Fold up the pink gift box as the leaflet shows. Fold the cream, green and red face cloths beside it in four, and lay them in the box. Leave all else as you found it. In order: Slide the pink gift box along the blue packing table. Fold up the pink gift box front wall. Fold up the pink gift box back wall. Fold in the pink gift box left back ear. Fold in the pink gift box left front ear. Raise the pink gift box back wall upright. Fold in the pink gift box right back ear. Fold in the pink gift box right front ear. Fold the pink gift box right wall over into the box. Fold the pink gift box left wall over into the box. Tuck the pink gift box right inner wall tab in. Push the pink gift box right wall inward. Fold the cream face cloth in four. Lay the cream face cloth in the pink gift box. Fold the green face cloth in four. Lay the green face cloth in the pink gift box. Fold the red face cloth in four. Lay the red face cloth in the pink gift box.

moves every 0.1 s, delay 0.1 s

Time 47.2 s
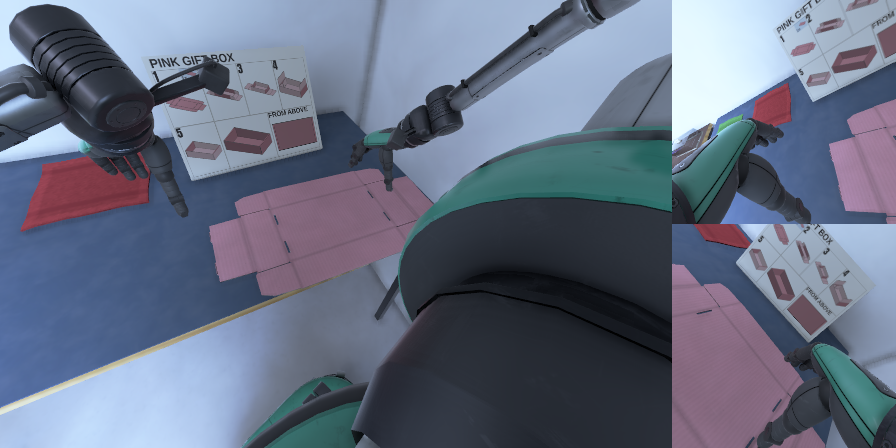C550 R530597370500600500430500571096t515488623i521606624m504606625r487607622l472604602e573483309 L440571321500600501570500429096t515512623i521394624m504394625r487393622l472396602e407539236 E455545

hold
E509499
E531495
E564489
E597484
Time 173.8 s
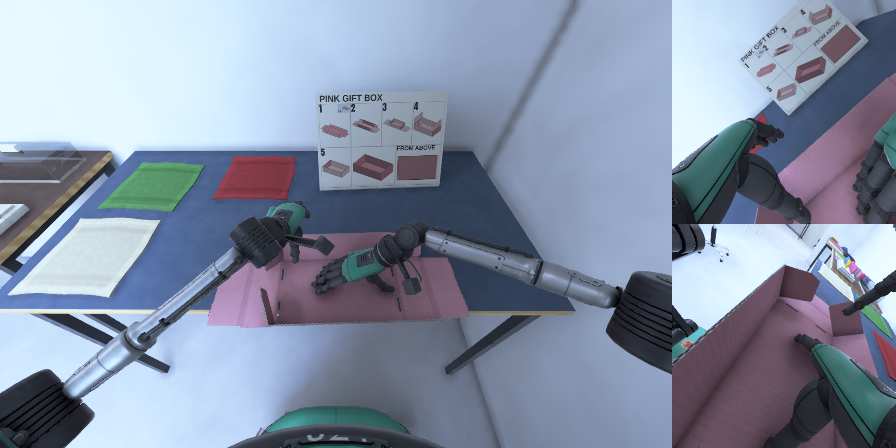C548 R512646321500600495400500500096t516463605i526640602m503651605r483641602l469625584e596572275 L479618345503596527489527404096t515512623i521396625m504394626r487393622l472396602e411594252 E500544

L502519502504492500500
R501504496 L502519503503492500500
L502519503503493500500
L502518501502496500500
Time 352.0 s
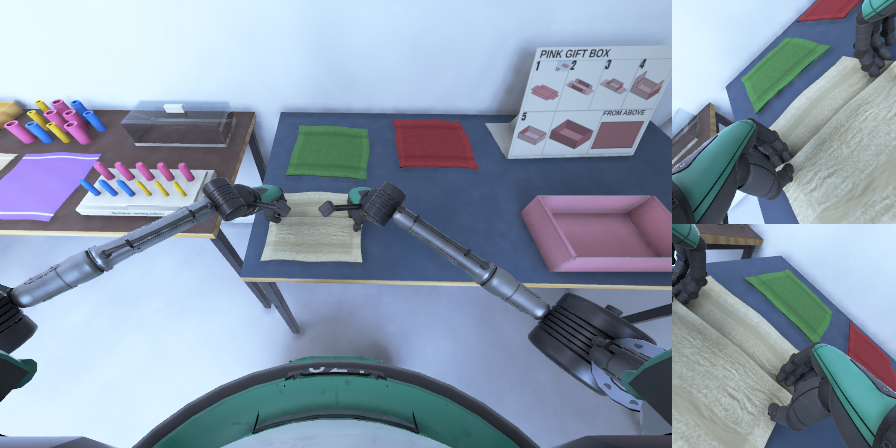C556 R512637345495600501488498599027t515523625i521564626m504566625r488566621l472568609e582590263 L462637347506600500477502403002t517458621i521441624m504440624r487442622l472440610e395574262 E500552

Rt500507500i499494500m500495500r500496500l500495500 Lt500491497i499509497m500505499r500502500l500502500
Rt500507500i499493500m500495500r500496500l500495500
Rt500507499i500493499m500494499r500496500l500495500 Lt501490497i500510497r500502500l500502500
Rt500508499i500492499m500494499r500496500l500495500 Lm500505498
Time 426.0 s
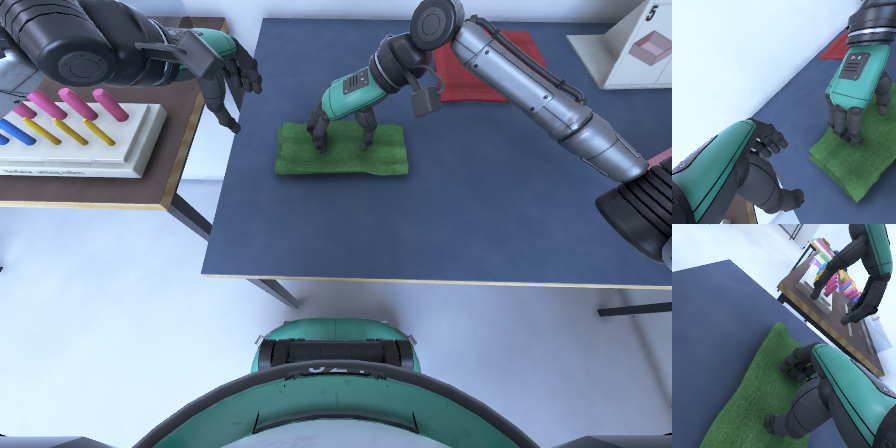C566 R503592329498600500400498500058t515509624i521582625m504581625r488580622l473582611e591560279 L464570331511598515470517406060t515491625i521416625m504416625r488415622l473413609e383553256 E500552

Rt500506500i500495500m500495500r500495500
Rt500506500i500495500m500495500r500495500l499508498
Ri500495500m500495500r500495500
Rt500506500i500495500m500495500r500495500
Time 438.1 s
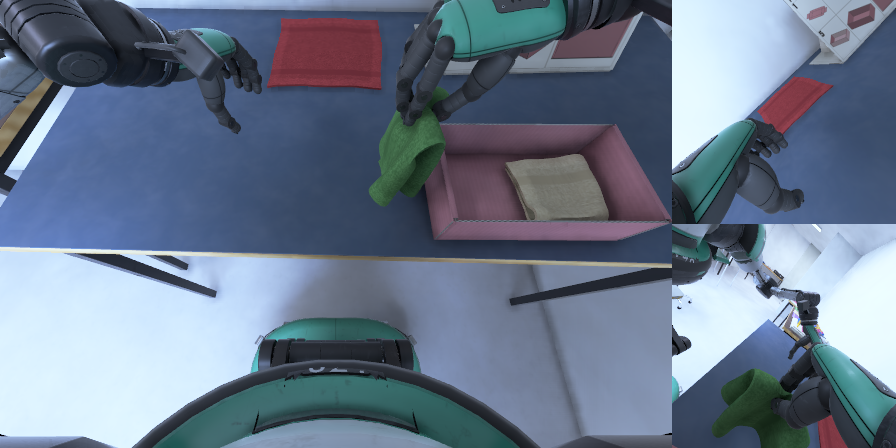C566 R525555306462592498408462494006t514529624i517550625m504550627r488547622l472559609e616554255 L464570331511598515470517406060t515491625i521416625m504416625r488415622l473413609e383553255 E500552

R522510494499498505500
R521510494500498505500e513493475
R520510495500499505500
R518509497499499504500
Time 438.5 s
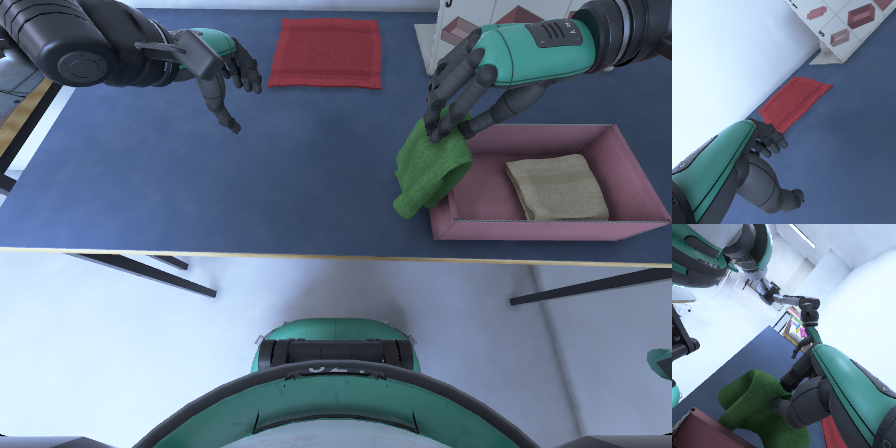C566 R534560303455589497411455492006t515529624i517550625m504550627r488547622l472559609e621552245 L464570331511598515470517406060t515491625i521416625m504416625r488415622l473413609e383552255 E500552

R517509499499499503500
R516509500499499502500
R516509500500499502500
R516509500500499502500
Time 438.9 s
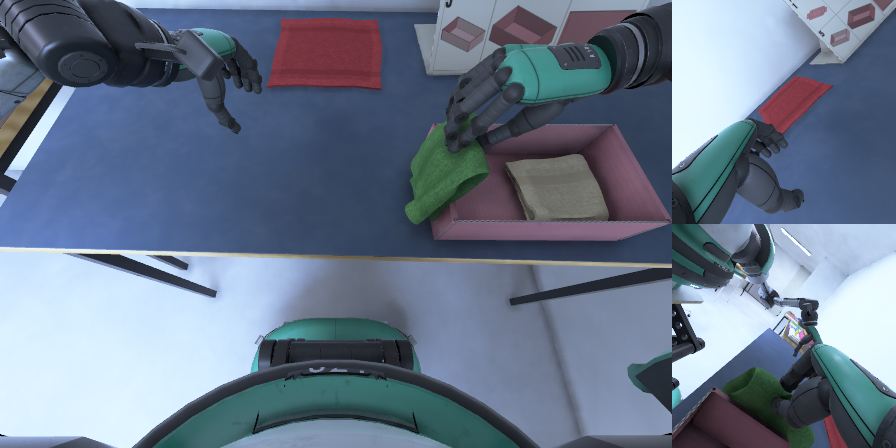C566 R540564303451587495413451491006t515529624i517550625m504550627r488547622l472559609e623551239 L464570331511598515470517406060t515491625i521416625m504416625r488415622l473413609e383553255 E500552

R515509500
R514510500500499501500
R513511500
R513512500
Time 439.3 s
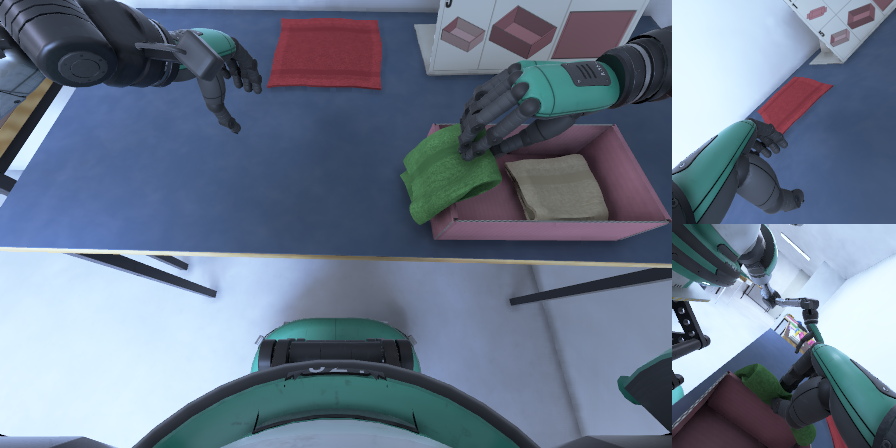C566 R547568303450586495414450490006t515529624i517550625m504550627r488547622l472559609e624550236 L464570331511598515470517406060t515491625i521416625m504416625r488415622l473413609e383553255 E500552

R513511500e503494495
R512509499
R511508499
R512507500
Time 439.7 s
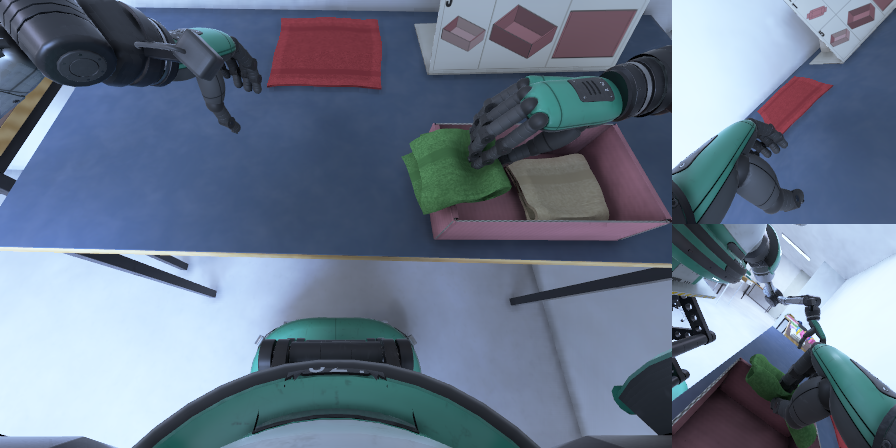C566 R552572303450586495414450490006t515529624i517550625m504550627r488547622l472559609e625548234 L464570331511598515470517406060t515491625i521416625m504416625r488415622l473413609e383552255 E500552

R510506500
R505503500
hold
hold
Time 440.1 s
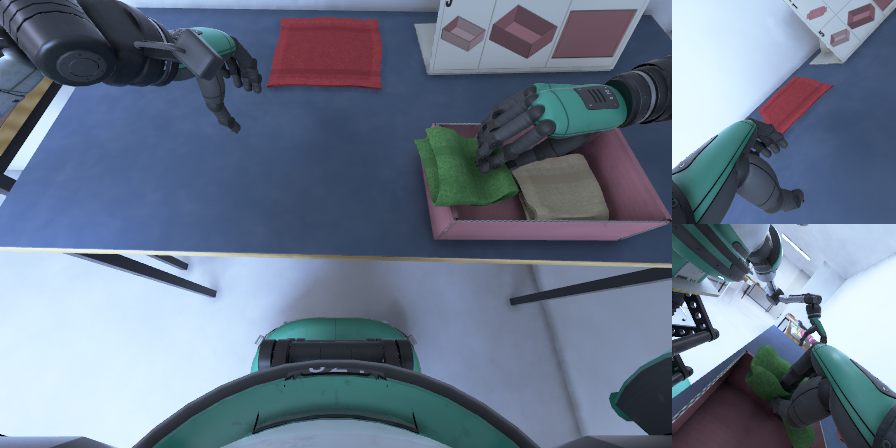C566 R554574303450586495414450490006t515529624i517550625m504550627r488547622l472559609e625547233 L464570331511598515470517406060t515491625i521416625m504416625r488415622l473413609e383552255 E500552

hold
hold
hold
R499499499
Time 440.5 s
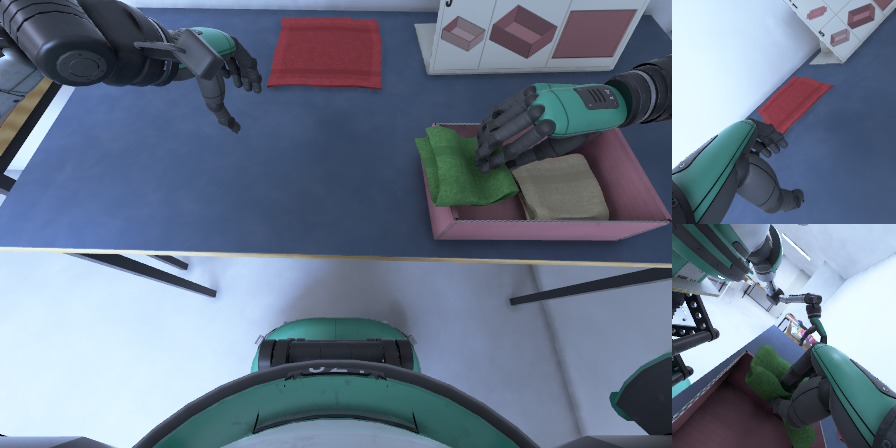C566 R554574303450587495414450490006t515529624i517550625m504550627r488547622l472559609e625547233 L464570331511598515470517406060t515491625i521416625m504416625r488415622l473413609e383552255 E500552

hold
hold
hold
R506503499
R511506498
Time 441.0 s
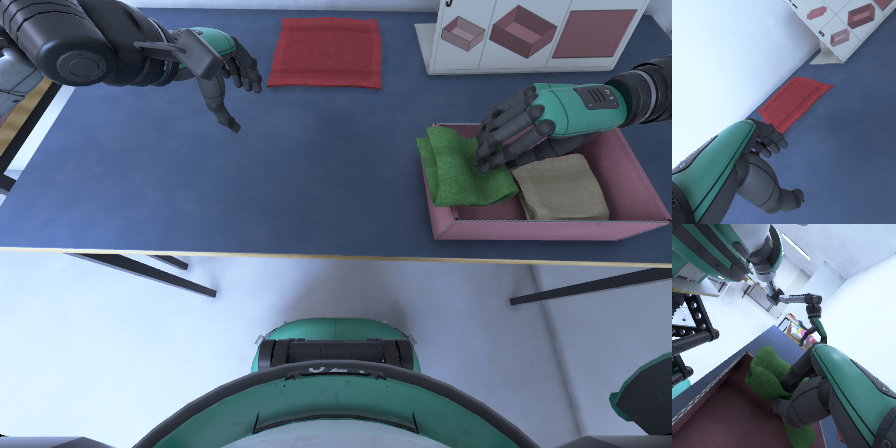C566 R554574303450587495414450490006t515529624i517550625m504550627r488547622l472559609e625547233 L464570331511598515470517406060t515491625i521416625m504416625r488415622l473413609e383552255 E500552

R513508498
R512507499
R511506499500500499500
R510505499500501498500
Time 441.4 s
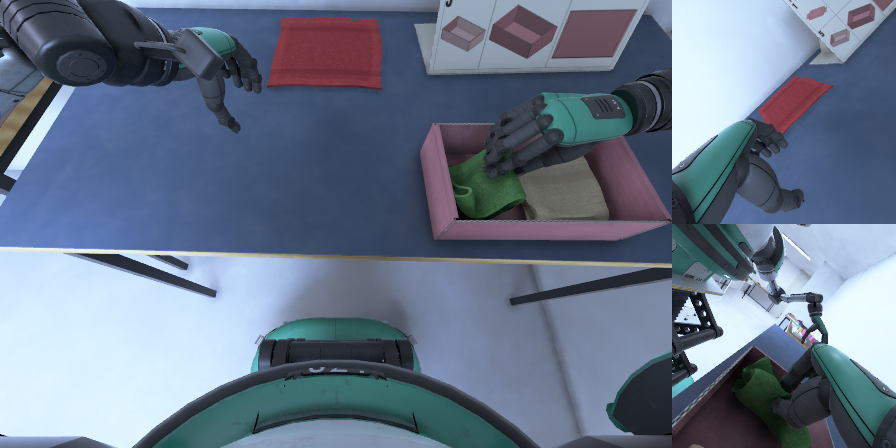C566 R559577302450586495414450490006t515529624i517550625m504550627r488547622l472559609e625546231 L464570331511598515470517406060t515491625i521416625m504416625r488415622l473413609e383552255 E500552

R509505499500501497500e502491498
R509505500e502492499
R509505500500500498500e502493499
R509506500500501497500e501496498
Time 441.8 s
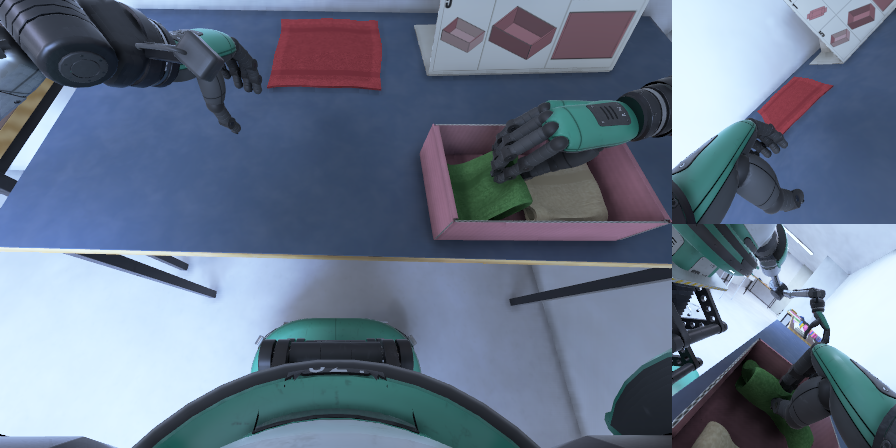C566 R563579303453588496412453491006t515529624i517550625m504550627r488547622l472559609e626544230 L464570331511598515470517406060t515491625i521416625m504416625r488415622l473413609e383553255 E500552

R510506500500501496500
R510507499500501495500
R510507499501501494500
R510507500501501494500
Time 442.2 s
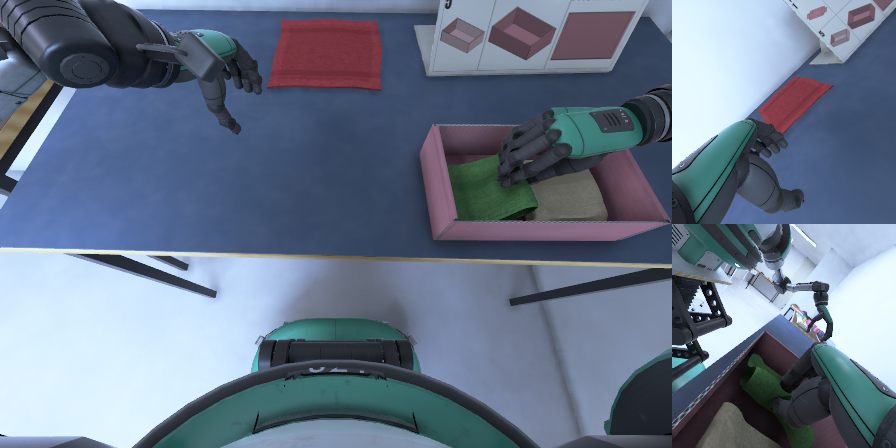C566 R568583303459591496409458493006t515529624i517550625m504550626r488547622l472559609e627541229 L464570331511598515470517406060t515491625i521416625m504416625r488415622l473413609e383553255 E500552

R506504500m501491496
hold
R500500500500500499500
Rt502524492
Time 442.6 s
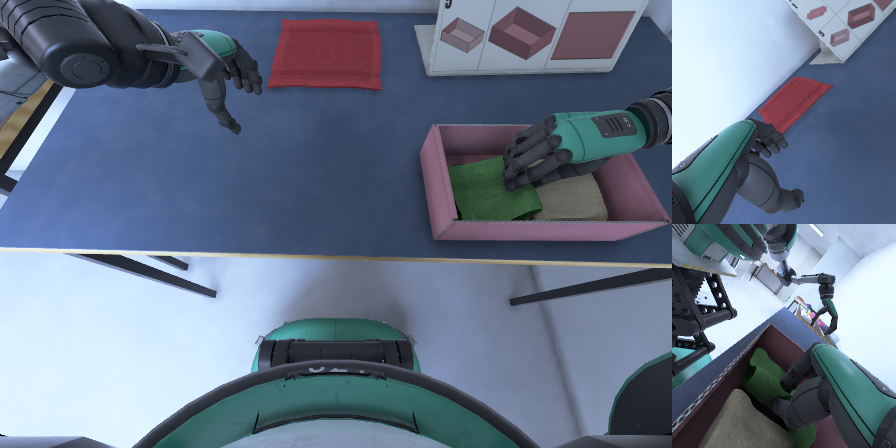C566 R570584303462593497408462493006t515528624i517550625m505550627r488547622l472559609e627540229 L464570331511598515470517406060t515491625i521416625m504416625r488415622l473413609e383553255 E500552

hold
Rl500501501
R500498500t502514496i503494497m499502498r499509502l499507502
Rt500495500i503514502m499517500r499523502l500516502
R501497499t500482500i502532500m499532499r499531500l500522500
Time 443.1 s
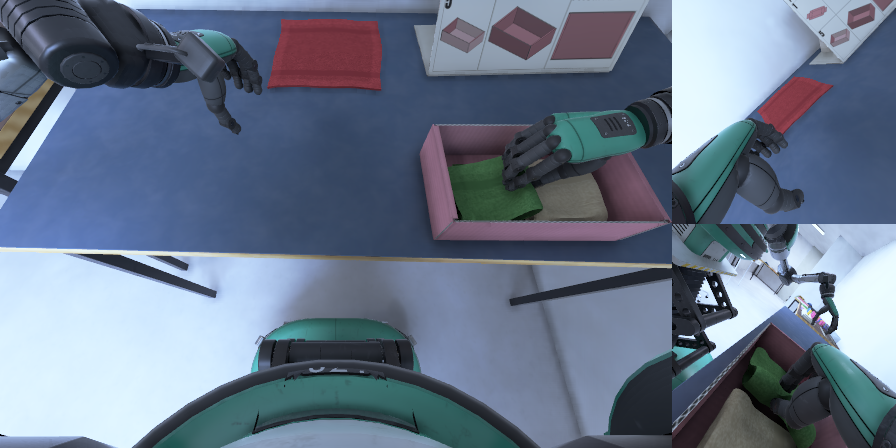C566 R571584303463593497407463493008t515529624i519552626m504553626r487552623l472564610e627540229 L464570331511598515470517406060t515491625i521416625m504416625r488415622l473413609e383553255 E500552

R501496499t500479500i502530499m500528499r501523499
R501496500m500515499r501511498l501512498
R501496500t500494500i501508499m500507499r501508499
R502495500t500499500i500502500m500503500
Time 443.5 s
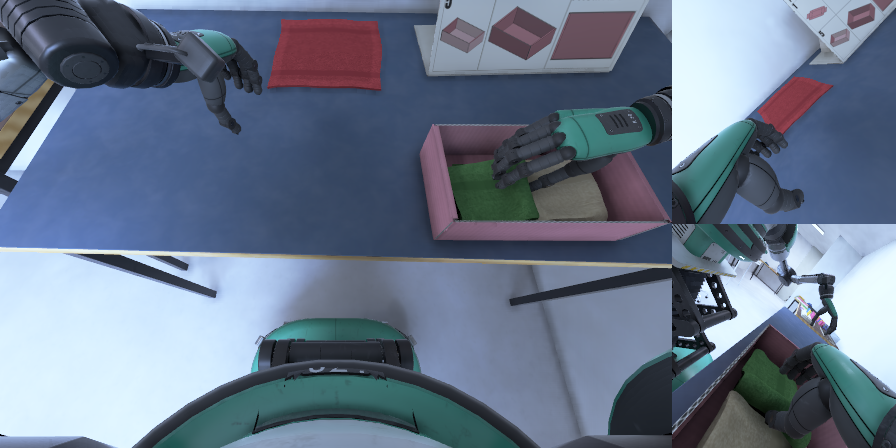C566 R571583303463593497407463493058t515509624i521583625m504582625r487579622l472585609e627540229 L464570331511598515470517406060t515491625i521416625m504416625r488415622l473413609e383553255 E500552

R503494499l500501500
R505491500
R505487500
R504481499500502497500
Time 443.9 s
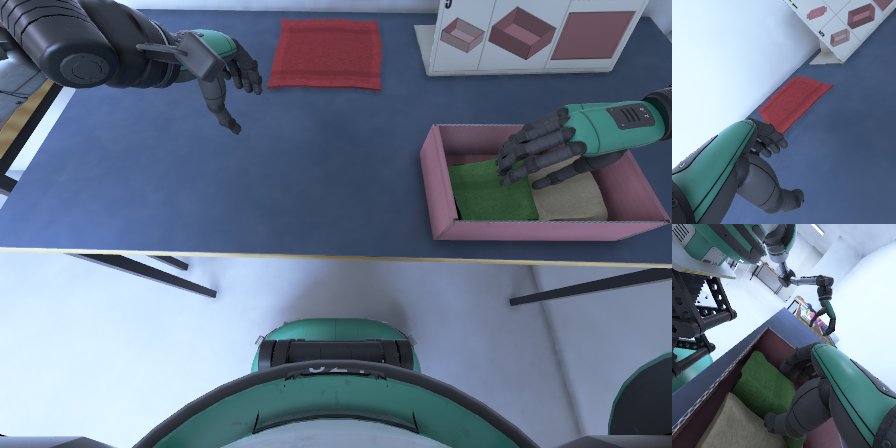C566 R573580303463593497407463493060t515509624i521584625m504585625r488585622l472587609e627540228 L464570331511598515470517406060t515491625i521416625m504416625r488415622l473413609e383553255 E500552

R501475500500505493500
R495474503500509492500
R490477508500512492500
R488479510499513493500
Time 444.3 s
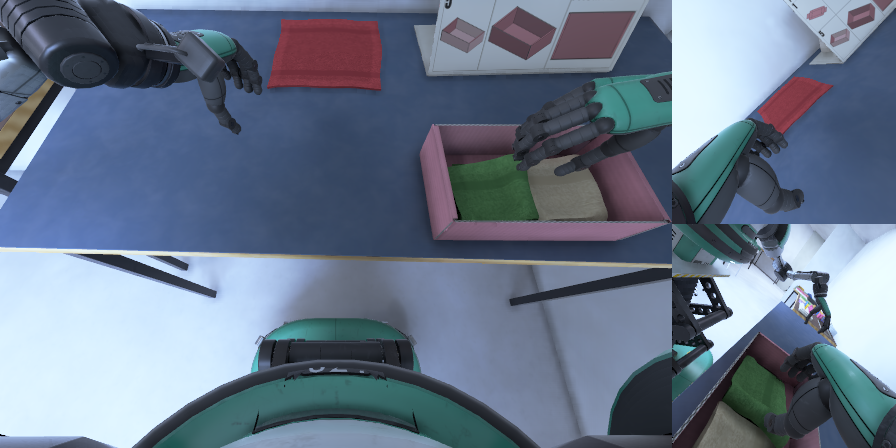C566 R572570304472596501404472502060t515509624i521584625m504585625r488585622l472587609e627541227 L464570331511598515470517406060t515491625i521416625m504416625r488415622l473413609e383553255 E500552

R488480511499514494500
R485487515499515496500
R482495518499515498500
R481499520499515499500
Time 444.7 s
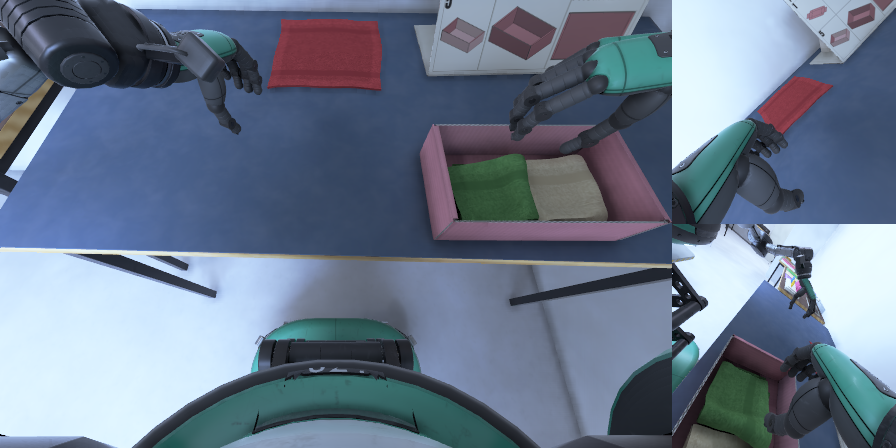C566 R567564310480598504405480523060t515509624i521584625m504585625r488585622l472587609e628534229 L464570331510598515470517406060t515491625i521416625m504416625r488415622l473413609e383553255 E500552

R480499521499515500500
R480499521499516500500
R480499520499516500500e498471513
R481500520500515500500
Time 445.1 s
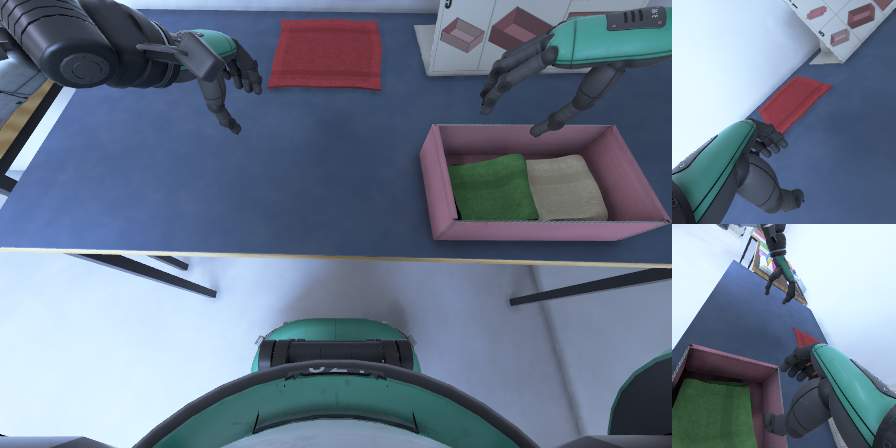C566 R558563318482598505412482544060t515509624i521584625m504585625r488585622l472587609e627520234 L464570331510598515470517406060t515491625i521416625m504416625r488415622l473413609e383553255 E500552

R481500521499515499500
R480499521499516499500
R480499521499516500500
R480500521499516500500
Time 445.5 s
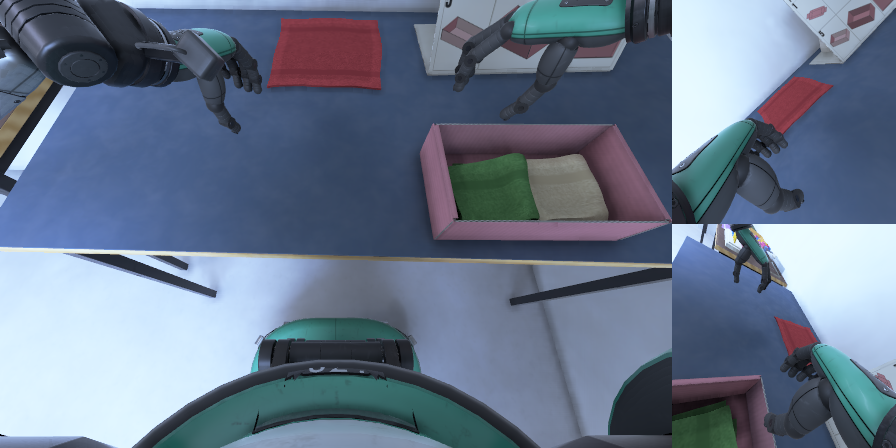C566 R550563327485599507424484563060t515509624i521584625m504585625r488585622l472587609e622504243 L464570331510598515470517406060t515491625i521416625m504416625r488415622l473413609e383553255 E500552

R481500521499516500500
R480500521499515499500
R480499521500515499500
R481499521500516499500
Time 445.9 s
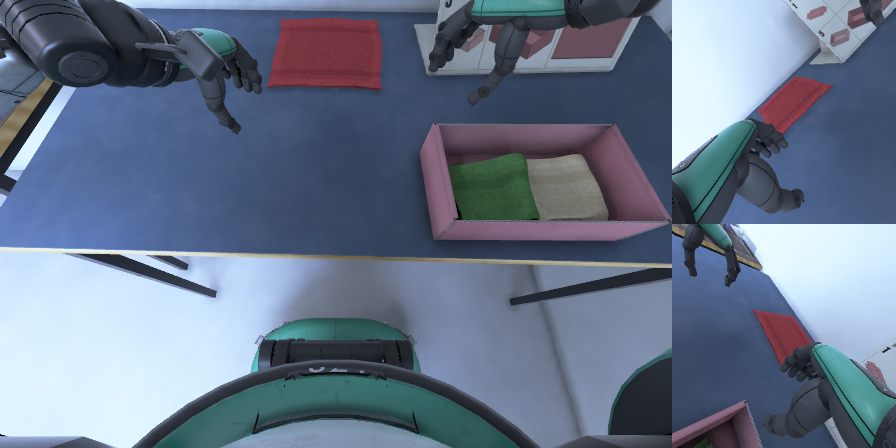C566 R542563336488599508440486579060t515509624i521584625m504585625r488585622l472587609e608485253 L464570331510598515470517406060t515491625i521416625m504416625r488415622l473413609e383553255 E500552

R481499520499516500500e446460519
R480499519498515500500e467485520
R480499520499515500500e484503522
R482498522499516500500e491511524
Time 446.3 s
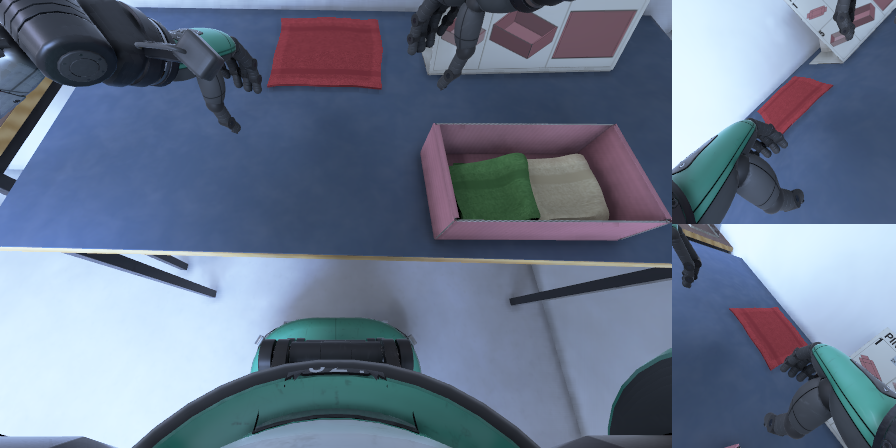C566 R535563343490599508457488589060t515509624i521584625m504585625r488585622l472587609e595475260 L464570331511598515470517406060t515491625i521416625m504416625r488415622l473413609e384553256 E500552

R483498521499515500500e494516524
R489498513500510500500e498512515
R496499504e500505505
Re501500500
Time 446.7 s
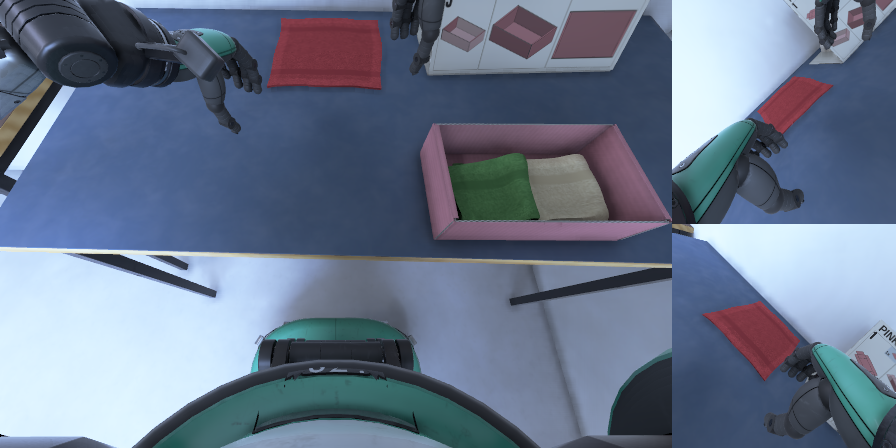C566 R528562351492599508475490596060t515509624i521584625m504585625r488585622l472587609e592481268 L464570331511598515470517406060t515491625i521416625m504416625r488415622l473413609e383552255 E500552

hold
hold
R502500500500501500500
R506499500500502500500
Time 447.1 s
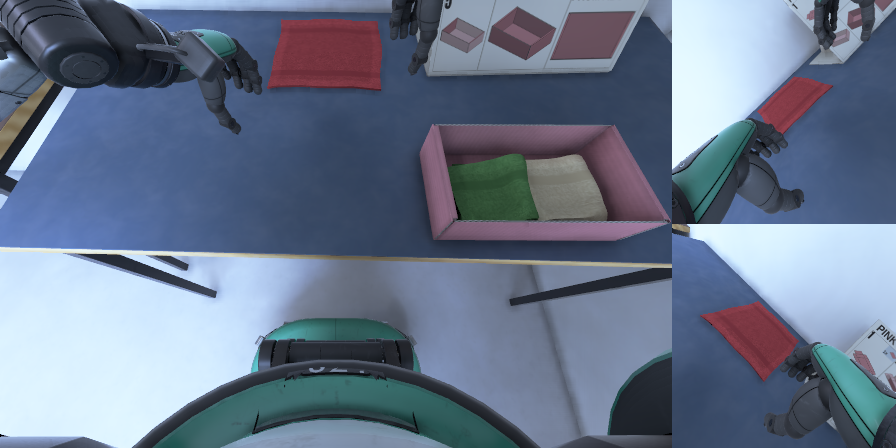C566 R528562352492599509476489596060t515509624i521584625m504585625r488585622l472587609e592481269 L464570331511598515470517406060t515491625i521416625m504416625r488415622l473413609e383553255 E500552

R513498499499504501500
R520497498498507502500
R527497497498509503500
R532498495497511504500
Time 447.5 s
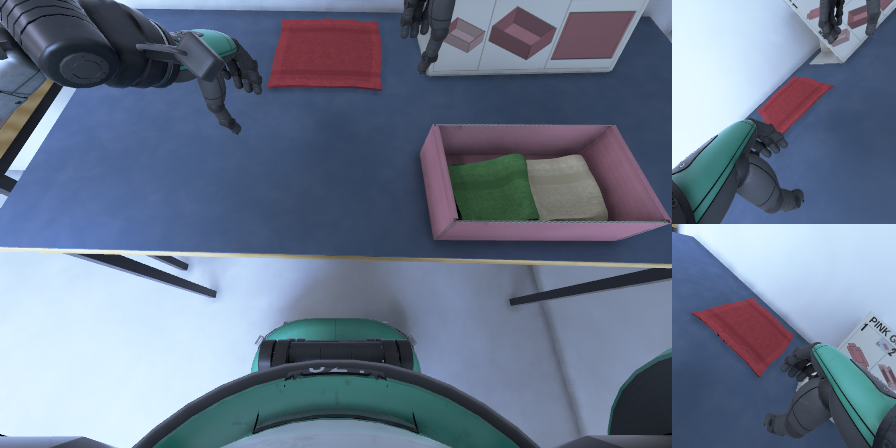C566 R533562351491599508482490598060t515509624i521584625m504585625r488585622l472587609e594481266 L464570331511598515470517406060t515491625i521416625m504416625r488415622l473413609e383553255 E500552

R536499493497513505500
R539500489496514506500
R540502485494515508500
R538505482493516509500
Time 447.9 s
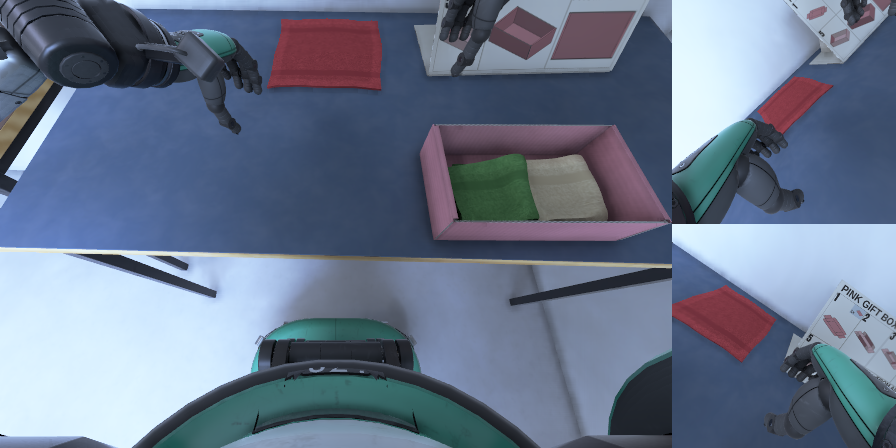C566 R547561348485599506500494600060t515509624i521584625m504585625r488585622l472587609e604483258 L464570331511598515470517406060t515491625i521416625m504416625r488415622l473413609e383553255 E500552

R535509478492516511500
R529512474491516513500e529527471
R523514472491515514500e528533471
R520514473491514514500
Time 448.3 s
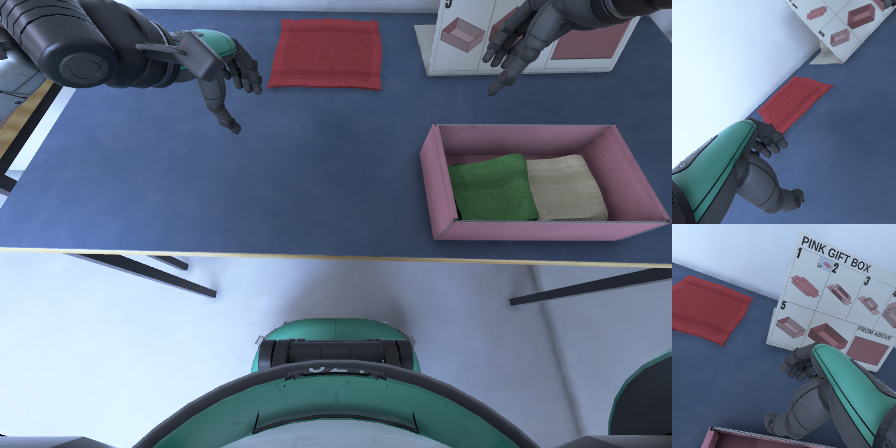C566 R562565337467594500526510596060t515509624i521584625m504585625r488585622l472587609e619496243 L464570331511598515470517406060t515491625i521416625m504416625r488415622l473413609e383553255 E500552

R519511479493512513500
R520507487497510509500
R519504495500507506500
R513504499500505505500e508538489
